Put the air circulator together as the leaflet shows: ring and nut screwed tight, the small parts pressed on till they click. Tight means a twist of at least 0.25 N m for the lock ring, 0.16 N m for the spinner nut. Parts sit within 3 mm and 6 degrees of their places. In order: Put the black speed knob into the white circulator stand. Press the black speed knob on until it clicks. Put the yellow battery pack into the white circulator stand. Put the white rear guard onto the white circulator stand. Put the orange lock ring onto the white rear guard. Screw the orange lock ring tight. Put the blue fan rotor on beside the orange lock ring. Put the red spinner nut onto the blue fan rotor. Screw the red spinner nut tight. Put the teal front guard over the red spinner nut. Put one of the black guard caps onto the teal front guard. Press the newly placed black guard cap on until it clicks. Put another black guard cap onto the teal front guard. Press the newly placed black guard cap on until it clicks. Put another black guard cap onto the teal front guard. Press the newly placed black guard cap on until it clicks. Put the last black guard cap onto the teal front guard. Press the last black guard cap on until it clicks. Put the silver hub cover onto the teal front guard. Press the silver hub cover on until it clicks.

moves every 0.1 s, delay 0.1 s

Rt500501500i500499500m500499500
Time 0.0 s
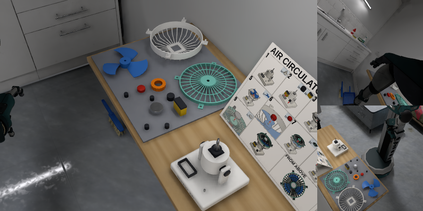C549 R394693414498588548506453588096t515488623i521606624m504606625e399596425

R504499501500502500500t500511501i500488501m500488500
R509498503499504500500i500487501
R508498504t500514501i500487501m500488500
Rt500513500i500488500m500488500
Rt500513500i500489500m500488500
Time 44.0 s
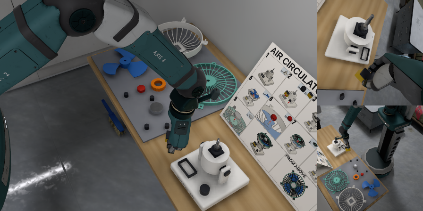C549 R510706402481583553491552415019t516529624i521564625m504563625e466580375

R503498482489529505500
R505499483489528505500
R506499483488528504500
R507499483487528504500
R507500484487528504500
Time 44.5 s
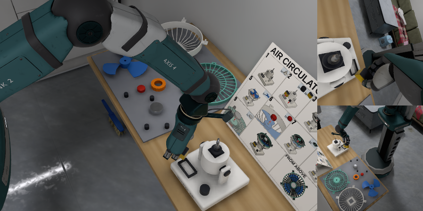C549 R513705390501593538439530427019t515529624i521564625m504563625e469583372

R508502486487525503500
R511508493491517502500
R513512500495509501500
R509509503
R503503502499501500500
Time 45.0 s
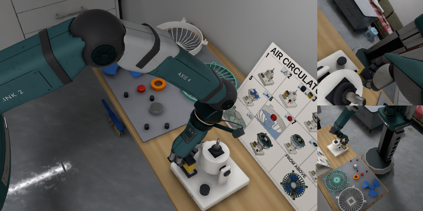C549 R519709385506598520417516447019t515529624i521564625m504563625e473594371

hold
hold
R500500500
hold
hold
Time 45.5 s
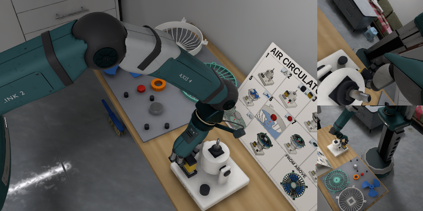C549 R519709386506598520417516447019t515529624i521564625m504563625e474595371

R500503499501499500500
R500507499
R500508499
R500508500
R500507500
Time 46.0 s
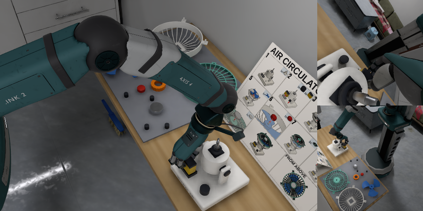C549 R519712385506598521417516446019t515529624i521564625m504563625e474597371

R500505501
R500504500500501500500
hold
R500502500
R500502500500500500500
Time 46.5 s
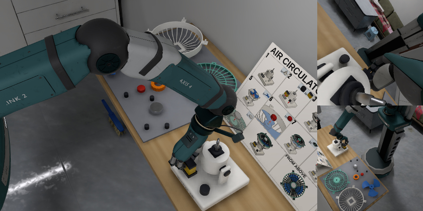C549 R519714386506598520417517447019t515529624i520564625m504563625e475598371

Rt500520493i500488496m501490496
R500504500t502531487i500480493m501486494
R500507501t503534485i500479491m501485493
R500508501t503534485i499477491m501484493
R501509501t503534485i498478491
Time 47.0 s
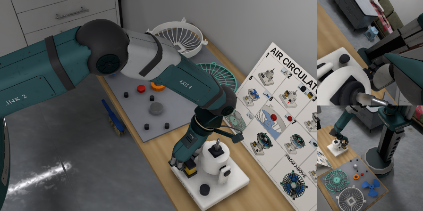C549 R519714386506598520417517447018t515530624i522563625m504563625e475599371

R501508501m500484493
hold
hold
R500501500
R499497500
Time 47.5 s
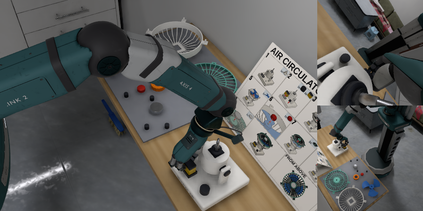C549 R519715386506598520417516447018t514530624i520563625m503563625e475600371

hold
hold
hold
R499499499t502519494i500489497m501492497
R498501498t499500500i500499500m500499500
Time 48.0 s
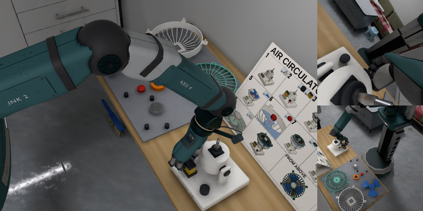C549 R519715386506598520417516447018t514530624i520563625m503563625e475599371

Rt500498500i500502500m500502500
Rt500497500i500505500m500505500
Rt500496499i500507500m500507500
Ri500505500m500505500
Rt501498499i500501500
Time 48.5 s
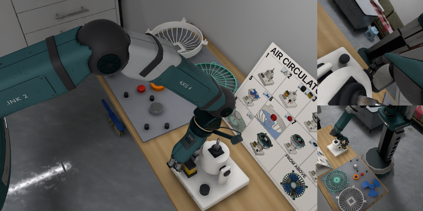C549 R518715385506598520417516447029t514524624i521569625m504568625e475599371

Rt501500500
hold
hold
R499491500t500501500i500501500
R496482498
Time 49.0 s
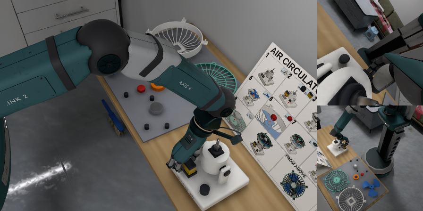C549 R518715385506598520417516447031t515523624i521569625m504570625e475599371

R488471493
R481465488501500499500
R481469490504496496500
R484478496507492493500
R489485501508489491500
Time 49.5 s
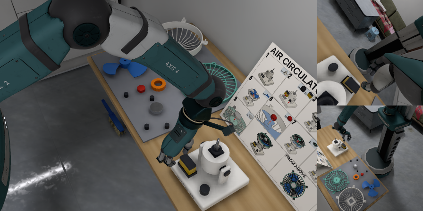C549 R511700382510596525420523444031t515524624i521570625m504570625e469581368

R491490502508488491500
R492492502507488491500
R493492503507488490500
R493491503507487489500
R493491503506487489500
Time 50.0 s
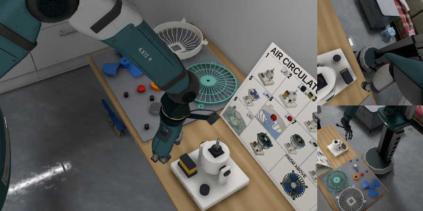C549 R507695383519590540438542434031t515524624i521570625m504570625e460567366

R493492503505488490500
R493493503505488490500
R495494502504490492500
R496496501502493494500
R499498501501497497500
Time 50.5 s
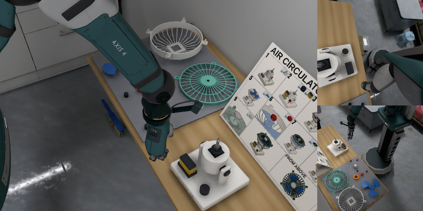C549 R504690386525581554464559428031t515524624i521570625m504570625e452558363

hold
R500500500500500500500
hold
hold
hold
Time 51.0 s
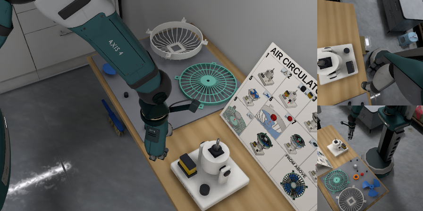C549 R504690386525580555466560428031t515524624i521570625m504570625e451557363

hold
hold
B499500503
B498500512
B496500525
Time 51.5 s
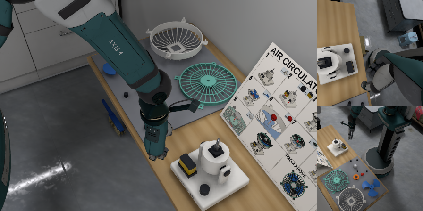C549 R503690386525580555467560427031t515524624i521570625m504570625e451557363

B493500538
R499499501 B491500549
R499499501 B489499559
B488499568
B486499573
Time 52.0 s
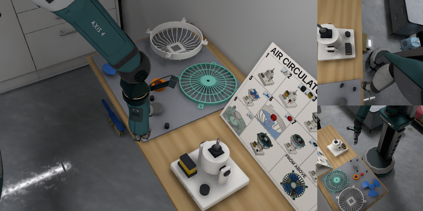C549 R489690405515580558480560423031t515524624i521570625m504570625e443557372

B486499576
R499500500 B486499577
B486499577
B486499573
B487499567
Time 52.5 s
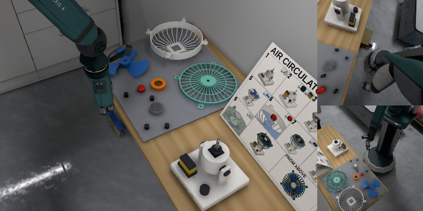C549 R459690429498580560502560420031t515524624i521570625m504570625e425557384

B489499559
B491499550
R502500500 B493500538
B495500525
R501500499 B498500512
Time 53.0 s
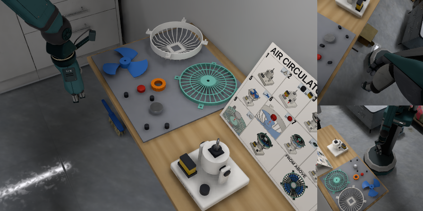C549 R437690440487580559517560422031t515524624i521570625m504570625e409557390

R501500499 B504500505
B516500505
B530500510
B543500515
B553501519
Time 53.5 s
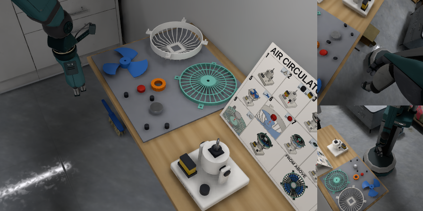C549 R438690448486580559519560423031t515524624i521570625m504570625e411557396

B559501522
B561501521
B560501520
R500500500 B555501519
B546501516
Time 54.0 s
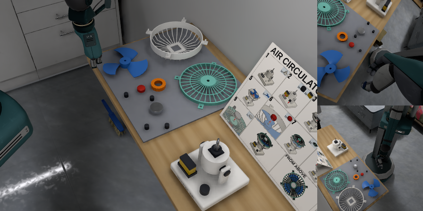C549 R446690480481580557525560424031t515524624i521570625m504570625e422557424

B534500511
B520500506
R500499498
hold
hold
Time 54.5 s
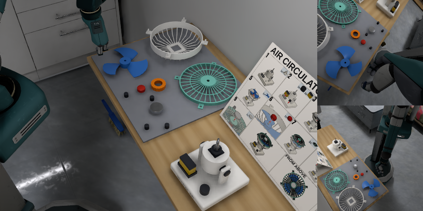C549 R448691493479580556527560425031t515524624i521570625m504570625e427557440

hold
hold
hold
hold
R509502502500502500500t500504500i500496500m501496500
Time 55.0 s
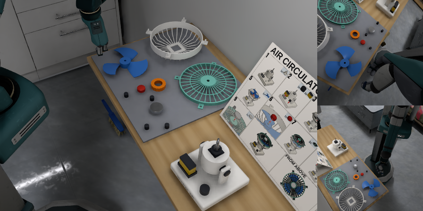C549 R448690492479580556527560425031t515524624i521570625m504570625e427557439

R521504504500504500500
R534506505500505500500
R543508507500506500500t500507499i500496499m500497499
R548509508500507500500t500501500i500499500m500499500
R549509509500508500500t501507498i500496499m500497499
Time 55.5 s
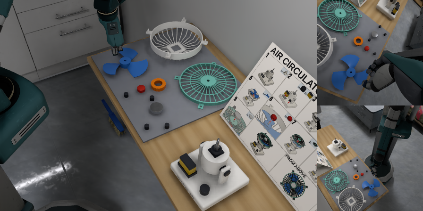C549 R464693495484580558521560423020t515530624i521564625m504565625e434562441

R549509509501507500500t500497501i500503501m500501501
R549510508501506500500t500498501i500501501
R549510508501506500500
R550509509501506500500
R550509509501505500500
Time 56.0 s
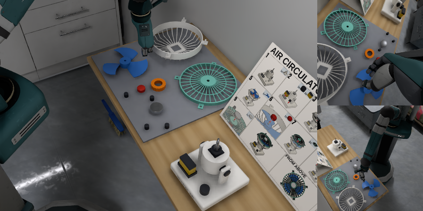C549 R490698499491580559512560421022t515529624i521565626m504566626e447574443

R549510509501505500500
R546514509501504499500
R542517508501503499500
R532517506500503500500
R521514503
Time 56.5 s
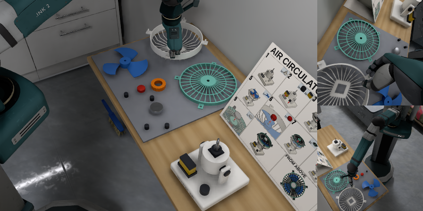C549 R515706504495580560506560420022t515529624i521565626m504566626e459593444

R509508502501501499500
hold
R500499500
hold
hold
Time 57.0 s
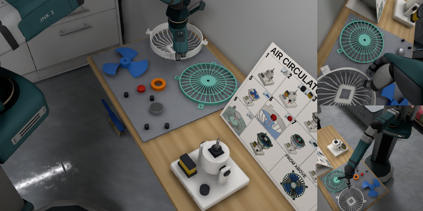C549 R519708505496580560505560420022t515529624i521565626m504566626e462600444

hold
R500500500
hold
hold
R500508501
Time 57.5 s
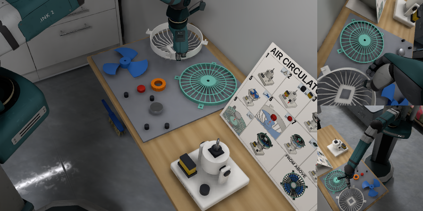C549 R519708505496580560505560420022t515529624i521565626m504566626e462600444

R500516501
R500518501
R500516501
R500514500500500500500
R500512500
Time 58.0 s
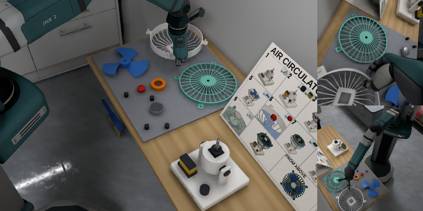C549 R519716505496580560505560420022t515529624i521565626m504566626e463606445

R500507500
hold
hold
Rt500505500i500494500m500494500
hold
